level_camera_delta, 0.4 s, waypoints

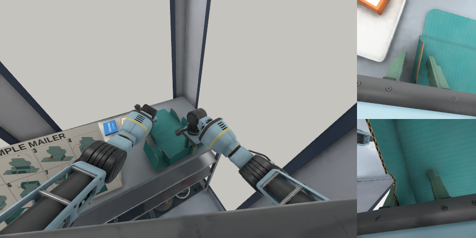R 59 582 406, -12 98 -14, -56 5 83, 44. L -211 572 576, -29 85 44, 83 -1 57, 40. Base. Head -5 42. Camera 599, 0 67 74, 100 0 0

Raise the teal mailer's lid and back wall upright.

R501513499497500499501 L500501503500500500492
